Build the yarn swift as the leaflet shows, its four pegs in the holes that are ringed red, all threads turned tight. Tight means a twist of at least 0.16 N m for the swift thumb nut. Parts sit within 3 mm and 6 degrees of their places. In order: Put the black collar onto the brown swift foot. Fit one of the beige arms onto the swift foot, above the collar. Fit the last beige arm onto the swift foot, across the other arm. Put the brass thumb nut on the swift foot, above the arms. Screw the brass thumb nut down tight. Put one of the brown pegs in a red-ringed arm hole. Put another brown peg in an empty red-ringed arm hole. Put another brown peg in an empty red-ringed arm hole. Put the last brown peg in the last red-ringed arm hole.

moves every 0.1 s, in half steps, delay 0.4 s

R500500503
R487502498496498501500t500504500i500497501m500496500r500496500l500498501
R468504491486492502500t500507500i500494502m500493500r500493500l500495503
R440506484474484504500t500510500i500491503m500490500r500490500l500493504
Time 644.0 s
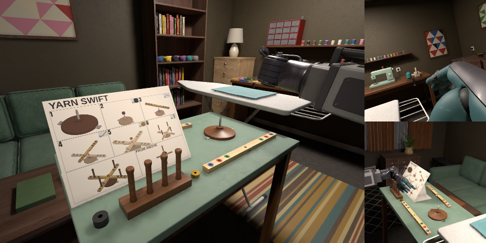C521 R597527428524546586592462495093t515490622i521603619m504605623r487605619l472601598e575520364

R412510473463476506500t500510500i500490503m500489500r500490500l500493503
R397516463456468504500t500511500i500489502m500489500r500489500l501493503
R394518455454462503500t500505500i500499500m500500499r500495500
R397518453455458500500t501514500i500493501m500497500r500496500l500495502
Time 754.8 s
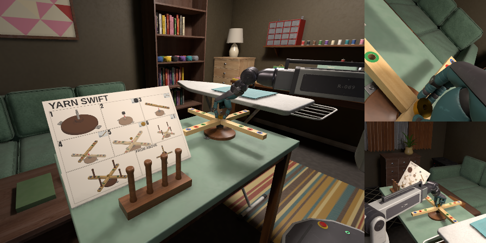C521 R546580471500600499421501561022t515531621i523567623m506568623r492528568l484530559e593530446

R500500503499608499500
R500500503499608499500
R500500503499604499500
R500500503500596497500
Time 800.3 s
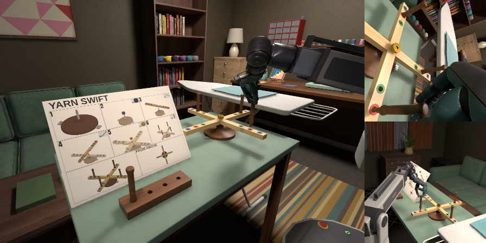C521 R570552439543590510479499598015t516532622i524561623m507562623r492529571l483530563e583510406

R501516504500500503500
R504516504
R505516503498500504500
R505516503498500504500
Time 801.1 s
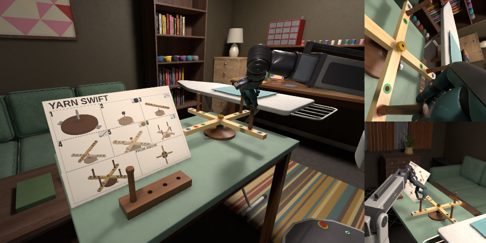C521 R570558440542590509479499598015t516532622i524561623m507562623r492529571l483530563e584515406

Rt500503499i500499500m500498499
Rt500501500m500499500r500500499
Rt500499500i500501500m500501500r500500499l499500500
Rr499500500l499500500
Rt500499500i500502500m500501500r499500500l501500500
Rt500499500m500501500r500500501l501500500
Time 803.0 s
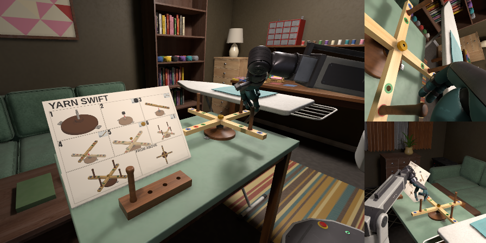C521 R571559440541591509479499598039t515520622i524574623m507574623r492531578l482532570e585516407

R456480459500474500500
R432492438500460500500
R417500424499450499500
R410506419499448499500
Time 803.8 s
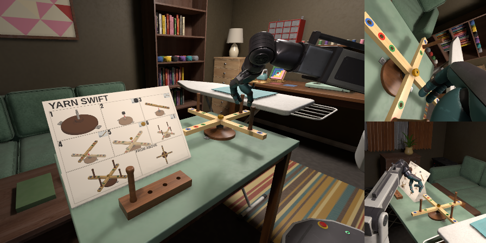C521 R554551425537590522449500586039t515520622i524574623m507574623r492531578l482533570e579508395

R410512419499444501500
R411510418499444501500
R410510417499444501500
R409510418499446501500
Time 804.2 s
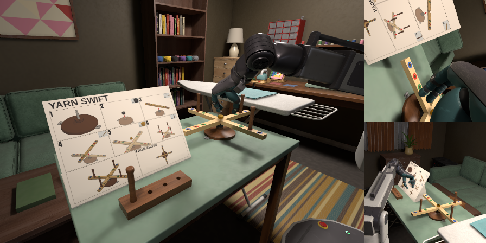C521 R535553408526590534420500560039t515520622i524574623m507574623r492531578l482533570e572510382

R409510418499446501500
R410508419499446501500
R411510421499444501500
R410512419499444501500
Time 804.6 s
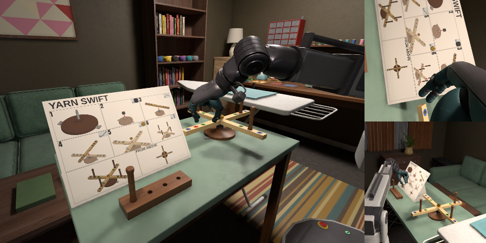C521 R515555390511590542403501524039t515520622i524574623m507574623r492531578l482533570e563511372

R408514421498444504500
R410518422497444503500
R415524428499446501500
R420528434499448501500
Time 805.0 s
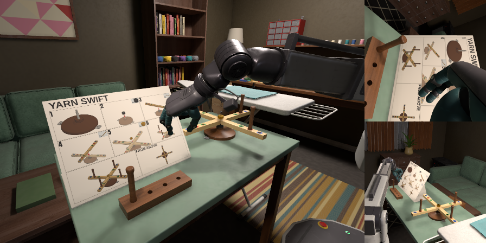C521 R495558372495590544401502485039t515520622i524574623m507574623r492531578l482533570e551512365

R438526451497458503500
R458520471497470503500
R479512489499484501500
R493504498
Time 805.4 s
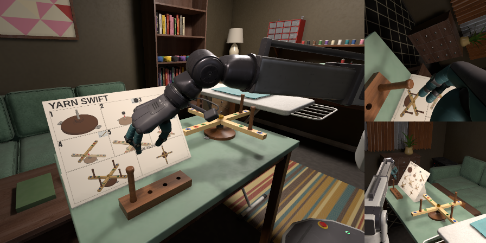C521 R476562355478590538415502448039t515520622i524574623m507574623r492531578l482533570e536515361

hold
hold
R501516501t500502500i500498500m500498500
R501532501t500503500
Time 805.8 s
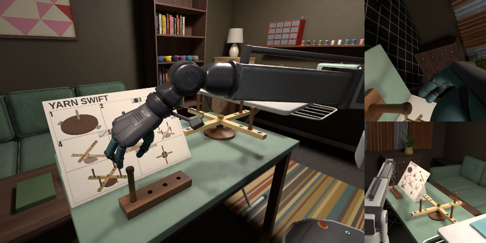C521 R468566349471590533425501433039t515520622i524574623m507574623r492531578l482533570e526519360

R501538501t501514497i499493499m499494498r500499498l501499499
R501534501t500502500i500498500m500498500r499500500l500500501
R501520501t501507498i500496499m500496499r500500499l501500500
R500506503t500495501i500502500m500501501r500500501l500500501
R500500503
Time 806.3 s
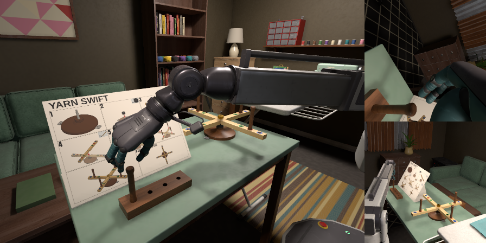C521 R468569349471590533425500433036t515522622i524573623m507573623r492531578l482533570e526522360

Rm500502501
Rt500500501m500499501
Rt500505500i500497500m500495500
Rt500509500i500493500
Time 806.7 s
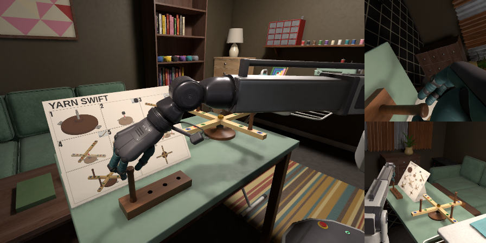C521 R468574349471590533425500433026t516529621i524569622m506569622r491531578l482532570e526527360

Rt500505500i500491500m500494500
Rt500504500i500492500m500495500
Rt500503500i500497500m500495500
Rt500501499i500501500m500499499
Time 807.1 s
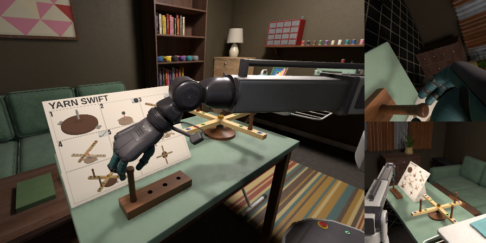C521 R468574349471590533425500433029t515526622i523571623m506569623r492531578l482532570e526527360

Rt500504499i500501500m500498499r500499497l501500498
R500496503r500499496l501499497
R500480503t500505499i500498500m500496499r500499496l502499496
R500464503r500499496l501500497
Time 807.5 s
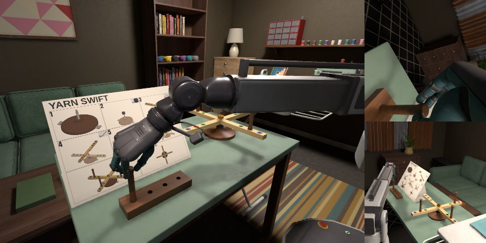C521 R468574349471590533425500433016t515531622i523562623m506563623r492531578l482532570e526527360

R502454506r500499496l501500497
R508452515
R523456541r500500497
R540460569
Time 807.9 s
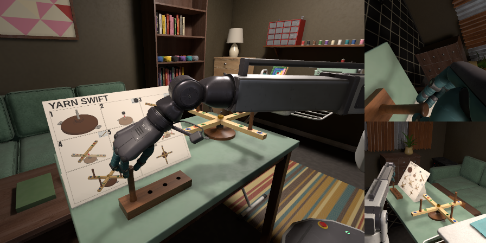C521 R468573349471590533425500433016t516532622i524563623m506563623r492530575l482531567e526525360

R554468591
R560472604
R564478609499500499500
R564478609
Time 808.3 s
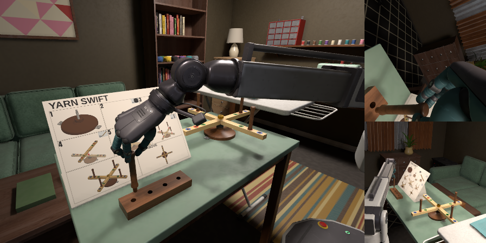C521 R470563352471590533425500433015t516532622i524562623m506563623r492529572l483531564e528517363

R564476609
R566478607499500499500
R564478609
R560476610
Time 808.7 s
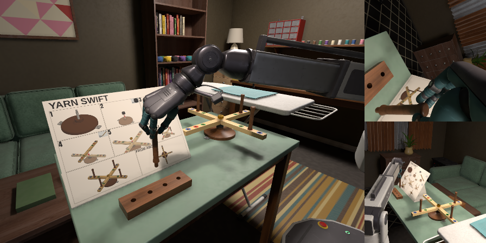C521 R483557373471590532426500433015t516532622i524562623m506563623r492530571l483531564e541512381

R554480612
R550484616
R542486620
R538492621
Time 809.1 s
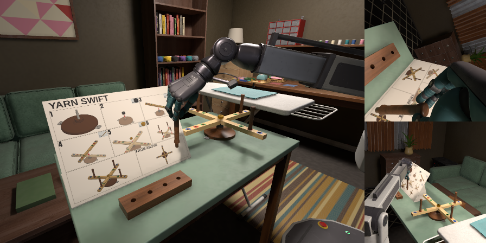C521 R497552395471590531426499433015t516532622i524562623m506563623r492530571l483531564e555509401

R530502618503500500500
R522510612
R513514587
R506514558503502500500
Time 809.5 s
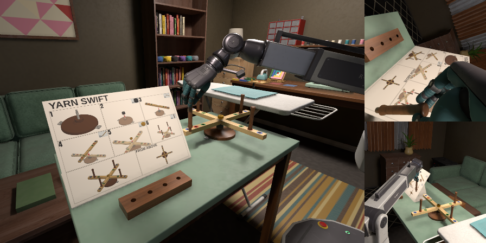C521 R508548419471590531426499433015t516532622i524562623m506563623r492530571l483531564e565506421

R504508529
R502502511501500501500
hold
hold
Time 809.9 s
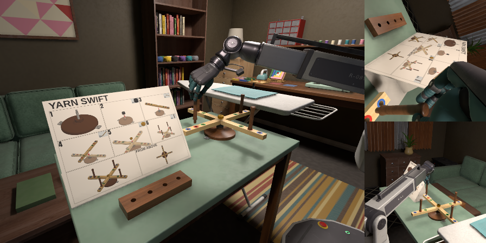C521 R513550442471590532426499433015t516532622i524562623m506563623r492530571l483531564e570507439

hold
hold
Rt499504499m500497499r500500498l501499500
hold
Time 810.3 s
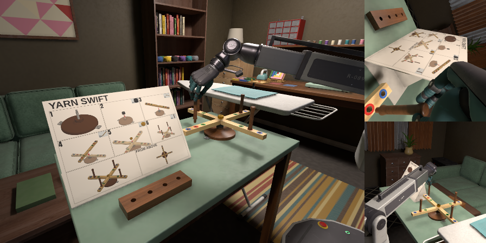C521 R514551445470590533426500433015t516532622i524562623m506563623r492530571l483531564e570508442

hold
Rt500504499l501499500
hold
hold
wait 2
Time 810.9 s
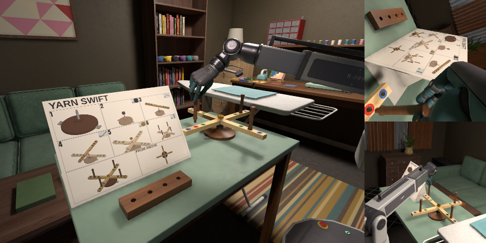C521 R514551445470590533426500433015t515532622i524562623m507563623r492530571l483529563e570508441

hold
R504508499
R507516496
R506518498
R501516501
R500514503
R500514503
R501514504499500501500
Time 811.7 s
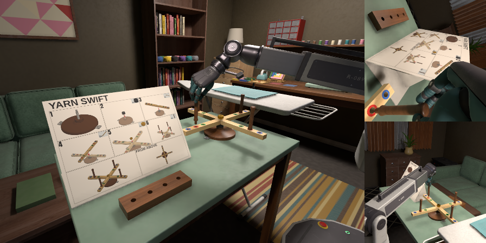C521 R514553445470590533426500433015t515532622i524562623m507563623r492530570l483529563e571510441

R502516506
R504518504496500501500
R503516503
R501508504499500501500
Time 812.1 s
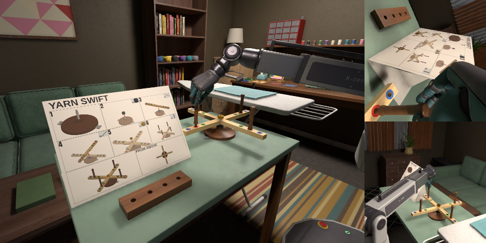C521 R514556445470590533426500433015t515532622i524562623m507563623r492530570l483529563e571513441

R501502504
hold
hold
Rt500503499m500498499l500500501
